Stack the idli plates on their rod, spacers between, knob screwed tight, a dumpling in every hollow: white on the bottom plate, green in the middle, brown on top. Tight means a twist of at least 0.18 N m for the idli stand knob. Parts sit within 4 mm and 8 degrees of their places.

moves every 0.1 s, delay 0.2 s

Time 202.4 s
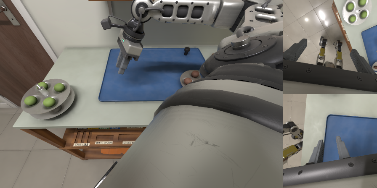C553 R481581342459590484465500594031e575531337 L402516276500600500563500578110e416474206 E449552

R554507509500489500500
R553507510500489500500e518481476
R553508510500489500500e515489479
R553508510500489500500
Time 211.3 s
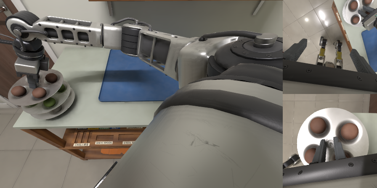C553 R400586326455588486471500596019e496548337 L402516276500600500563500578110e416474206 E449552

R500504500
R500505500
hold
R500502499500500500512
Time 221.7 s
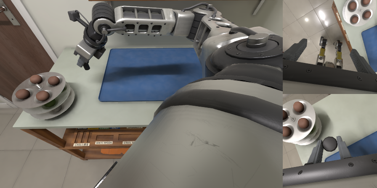C553 R439577348438577516524500597034e544542348 L402516276500600500563500578110e416474206 E449552

R461490475500481500500
R462491478500481500500
R464492479500481501500
R466494481500481501500
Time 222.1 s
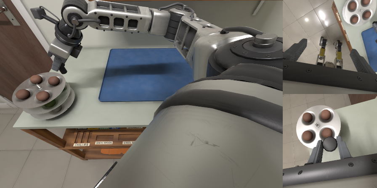C553 R421573337436577497496500600034e527543348 L402516276500600500563500578110e416474206 E449552

R469497484500481500500
R473501487501481500500
R478505489501482501500
R487508493500486501500
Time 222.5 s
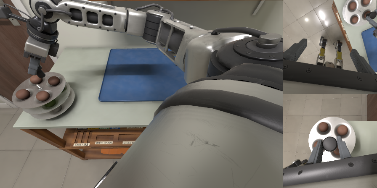C553 R406570329440577479467500595034e510543345 L402516276500600500563500578110e416474206 E449552

R494510497500491500500
R499511499500495500500
R500510500
hold
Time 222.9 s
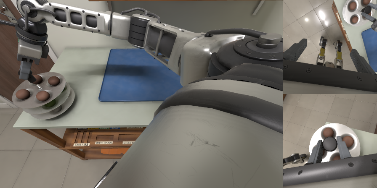C553 R400573325445577467448500585034e501544341 L402516276500600500563500578110e416474206 E449552

hold
R500500500
hold
hold
R500502500
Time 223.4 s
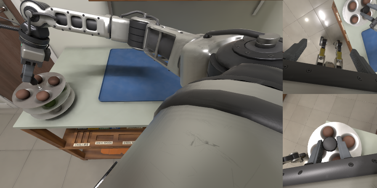C553 R400576325445577466447500585034e501545340 L402516276500600500563500578110e416474206 E449552

R500504500
R500505500
R500504500
R500505500
R500506501
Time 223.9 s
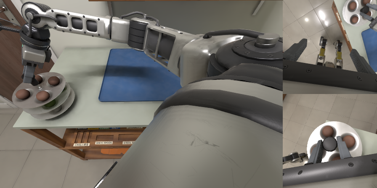C553 R400577325445577466447500585034e501546340 L402516276500600500563500578110e416474206 E449552

R500507501
R500507500
R500506500
R500504500
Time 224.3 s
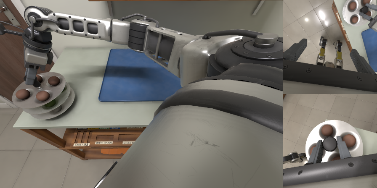C553 R400579325445577466447500585034e501547340 L402516276500600500563500578110e416474206 E449552

hold
hold
hold
hold
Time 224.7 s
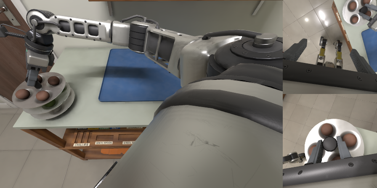C552 R400581325445576466447500585034e501548340 L402516276500600500563500578110e416474206 E449552

hold
R499503501500508499500
R499503501500516499500
R499503501500519500500
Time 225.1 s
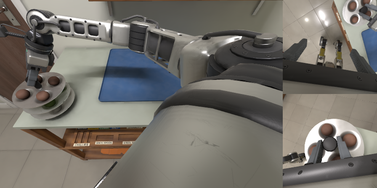C552 R400581325445576466447500585034e501548340 L402516276500600500563500578110e416474206 E449552

R499503501500519500500
R499503501500519499500
R500503501500518499500
R500502501500516500500
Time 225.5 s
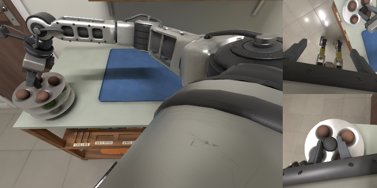C552 R400581326439577481470500595034e505547342 L402516276500600500563500578110e416474206 E449552

R500502501500514500516
R500502501500509500500
R499501500
hold
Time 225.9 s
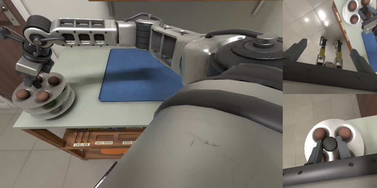C552 R400581326436577496493500600048e505547342 L402516276500600500563500578110e416474206 E449552

R500500500500500498500
R501501500500500487500
R502502500501500475500
R502501500501500469500
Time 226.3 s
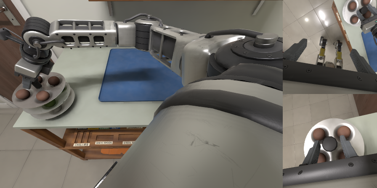C553 R400581326437577498496500600050e505547342 L402516276500600500563500578110e416474206 E449552

R503500500501500469500
R504499499501500473500
R503498500501500477500
R503498501501500481496
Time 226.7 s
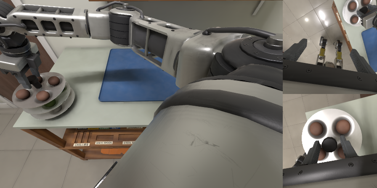C553 R400582327473596499496500600050e487537333 L402516276500600500563500578110e416474206 E449552

R502499500501500489500
R501500500501500496500
hold
R500500501500495500500
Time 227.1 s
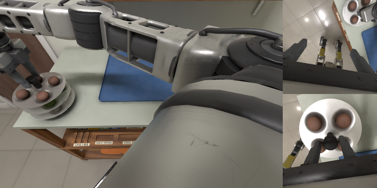C552 R402581326500600500496500600046e474531320 L402516276500600500563500578110e416474206 E449552

R500501501500475500500
R500501501500455500500
R500500501500445500500
R500500500500443500500
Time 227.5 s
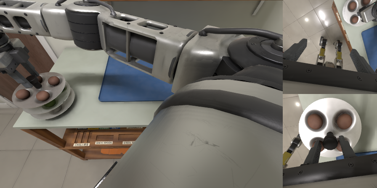C553 R402581326501600500480500598046e473531319 L402516276500600500563500578110e416474206 E449552

R499500500500443500500
R499500500500444500500
R500500500499444500500
R500500500499443500500
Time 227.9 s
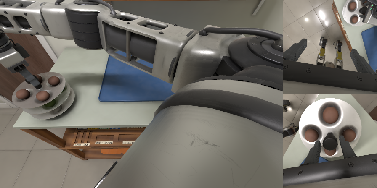C553 R402581326500600501414500551046e473530319 L402516276500600500563500578110e416474206 E449552

R500500500500443500500
R500500500500443500500
R500500500500444500500
R500500500500448500500
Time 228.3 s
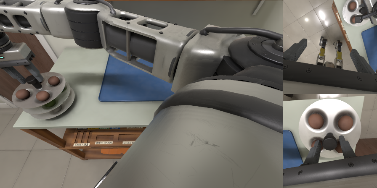C553 R401581326500600500405500470046e473530319 L402516276500600500563500578110e416474206 E449552

R500500500500464500500
R500500500500481500460
R500500500500492500460
R500500500500498500466
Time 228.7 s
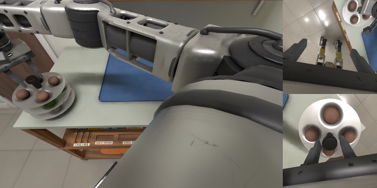C553 R402582326500600500447500415046e473530320 L402516276500600500563500578110e416474206 E449552

hold
R500500500500506500500
R500501500500526500500
R500502500500546500500
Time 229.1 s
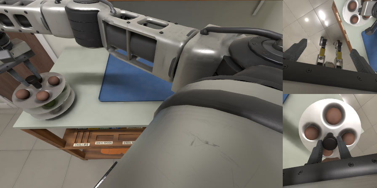C553 R402582326500600500453500412034e474530320 L402516276500600500563500578110e416474206 E449552

R500502500500555500500
R500502500500556500500
R500502500500557500500
R500502500500557500500
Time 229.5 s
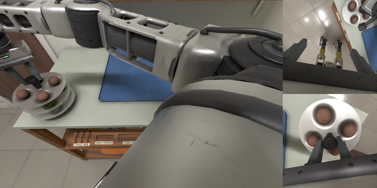C552 R402582327500600500413500451034e473530320 L402516276500600500563500578110e416474206 E449552

R500502500500557500500
R500502500500557500500
R500502500500557500500
R500502500500557500500
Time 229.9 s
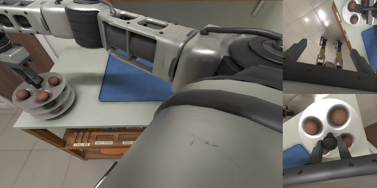C552 R401582327500600500405500532034e473530320 L402516276500600500563500578110e416474206 E449552

R500502500500557500500
R500502500500557500500
R500502500500557500500
R500502500500557500500
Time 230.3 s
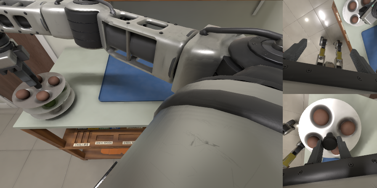C552 R401582327500600500462500592034e473530319 L402516276500600500563500578110e416474206 E449552

R500502500500557500500
R500502500500557500500
R500503500500556500500
R500503500500556500500e501505500
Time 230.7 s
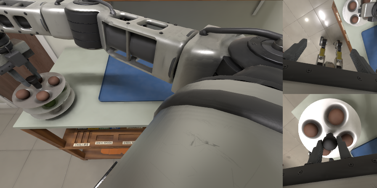C552 R401582327500600500544500590034e473530319 L402516276500600500563500578110e416474206 E449552

R500503500500557500500
R500503499500557500500
R500503499500557500500
R500503500500557500500
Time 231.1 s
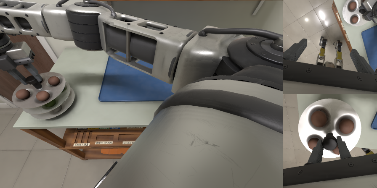C552 R401582327500600500596500527034e473531319 L402516276500600500563500578110e416474206 E449552

R500503500500557500500
R500503500500557500500
R500503500500557500500
R500503500500551500500
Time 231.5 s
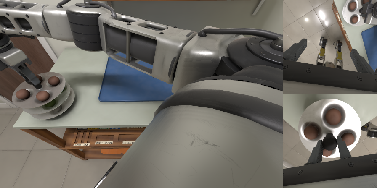C552 R401582327500600500584500446034e473532319 L402516276500600500563500578110e416474206 E449552

R500503500500531500500
R500503500500511500500
hold
hold
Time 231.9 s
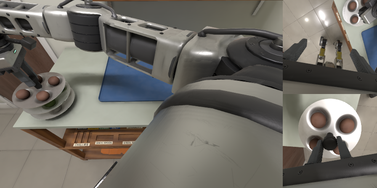C552 R401582327500600500531500405034e473532319 L402516276500600500563500578110e416474206 E449552

R500502500500500500512
hold
hold
R500501500
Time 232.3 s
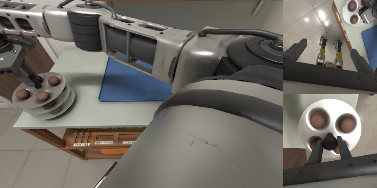C552 R402582326500600500529500404046e473532319 L402516276500600500563500578110e416474206 E449552

R500500500500494500500
R500499500500473500500
R500498500500453500500
R500498500500444500500
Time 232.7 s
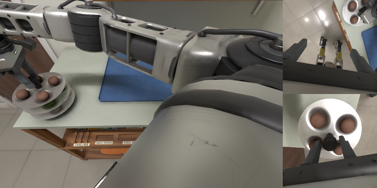C553 R402582326500600500537500407046e473532319 L402516276500600500563500578110e416474206 E449552

R500499500500443500500
R500500500500442500500
R500500500500442500500
R500500500500442500500
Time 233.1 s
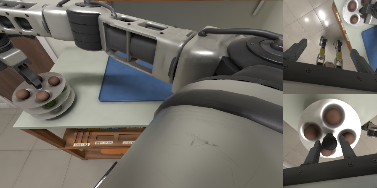C553 R402582326500600500593500464046e473532319 L402516276500600500563500578110e416474206 E449552

R500500500500443500500
R500500500500443500500
R500500500500442500500
R500500500500442500500
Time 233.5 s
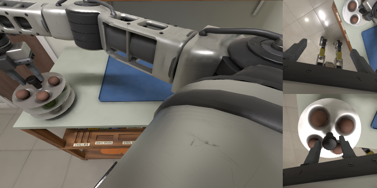C553 R402582326500600500588500547046e473531319 L402516276500600500563500578110e416474206 E449552

R500500500500442500500
R500500500500442500500
R500500500500442500500
R500500500500443500500
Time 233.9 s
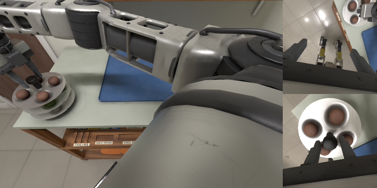C553 R402582326500600500522500598046e473531320 L402516276500600500563500578110e416474206 E449552

R500500500500443500500
R500500500500442500500
R500500500500442500500
R500500500500442500500
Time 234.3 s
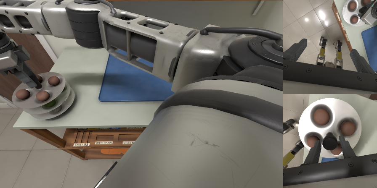C553 R402582326500600501441499581046e474530320 L402516276500600500563500578110e416474206 E449552

R499500500500442500500
R499500500500442500500
R500500500500443500500
R500500500500443500500
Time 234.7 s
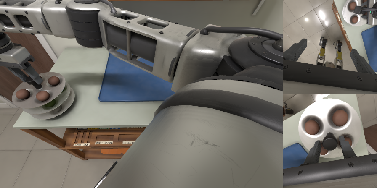C553 R401582326499600500400499507046e474530320 L402516276500600500563500578110e416474206 E449552

R500500500500442500500
R500500500500442500500
R500500500500447500500
R500500500500463500500
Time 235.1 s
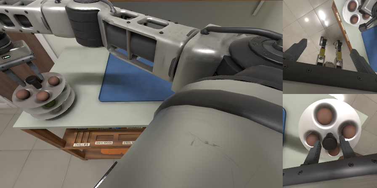C553 R402582326499600500429499429046e474530320 L402516276500600500563500578110e416474206 E449552

R500500500500480500460
R500500500500492500460
R500500500500498500465
hold
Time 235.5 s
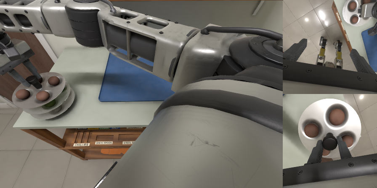C553 R402582326499600500469499405034e474529320 L402516276500600500563500578110e416474206 E449552

R500500500500506500500
R500501500500527500500
R500502500500548500500
R500502500500557500500
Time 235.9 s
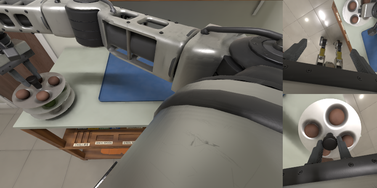C553 R402582326499600500462499407034e474529320 L402516276500600500563500578110e416474206 E449552

R500502500500558499500e499505499 Le500501500
R500502500500559499500
R500502500500559500500
R500502500500559500500
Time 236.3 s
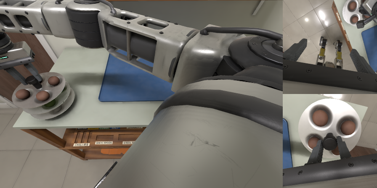C552 R401582327499600500406499466034e474530320 L402516276500600500563500578110e416474206 E449552

R500502500500559499500
R500502500500559499500
R500503500500558500500
R500502500500558500500
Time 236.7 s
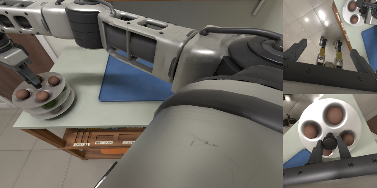C552 R401582327500600501414499550034e473530320 L402516276500600500563500578110e416474206 E449552

R500502500500559500500
R500503500500559500500
R500503500499559500500
R500503500499559500500
